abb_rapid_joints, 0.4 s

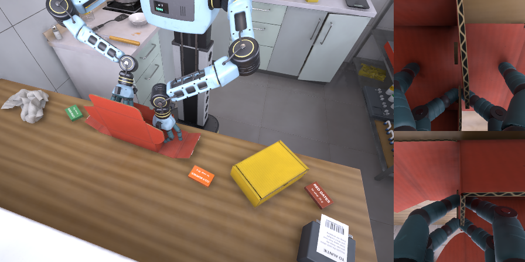R joints 76 35 -121 116 15 -71 21, 463 -111 56, 67 0 -74, 0 100 0, 0, tips 18 -4 130, 19 10 130, -19 5 130, -19 -6 130. L joints 71 30 -102 88 69 -67 -25, 470 112 17, 7 1 -100, 1 100 1, 102, tips 20 59 132, 19 -60 131, -19 -6 127, -19 7 127. Torso joints 736. Base. Camera 911 417 730, -58 -22 -79, -37 93 1
T_ROB_R: MoveAbsJ [76.5,35.2,-120.8,115.9,14.8,-70.5,20.6], vmax, fine, tool0;
T_ROB_R: g_MoveTo 0.0;
T_ROB_R: Set_thumb [18.4,-4.2,130.1];
T_ROB_R: Set_index [18.6,9.6,130.3];
T_ROB_R: Set_middle [-18.6,5.4,130.0];
T_ROB_R: Set_ring [-18.6,-5.9,129.7];
T_ROB_L: MoveAbsJ [70.9,29.7,-102.2,87.9,69.0,-67.0,-25.5], vmax, fine, tool0;
T_ROB_L: g_MoveTo 102.0;
T_ROB_L: Set_thumb [20.0,58.6,131.9];
T_ROB_L: Set_index [18.6,-59.6,131.0];
T_ROB_L: Set_middle [-18.6,-6.2,126.6];
T_ROB_L: Set_ring [-18.6,7.3,127.4];
Set_torso [735.9];
Set_base [0.0,0.0,0.0];

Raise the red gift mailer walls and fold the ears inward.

T_ROB_R: MoveAbsJ [75.5,34.3,-121.0,115.2,12.9,-71.1,21.8], vmax, fine, tool0;
T_ROB_R: g_MoveTo 0.4;
T_ROB_R: Set_thumb [18.4,15.3,118.1];
T_ROB_R: Set_index [18.6,-19.9,111.3];
T_ROB_R: Set_middle [-18.6,-22.1,110.6];
T_ROB_R: Set_ring [-18.6,21.1,110.7];
T_ROB_L: MoveAbsJ [71.0,28.9,-102.7,87.5,68.3,-67.9,-24.7], vmax, fine, tool0;
T_ROB_L: g_MoveTo 81.2;
T_ROB_L: Set_thumb [19.0,48.6,130.9];
T_ROB_L: Set_index [18.6,-47.6,131.0];
T_ROB_L: Set_middle [-18.6,-15.2,130.6];
T_ROB_L: Set_ring [-18.6,15.3,130.4];
Set_torso [734.9];
Set_base [-0.1,-0.1,0.0];
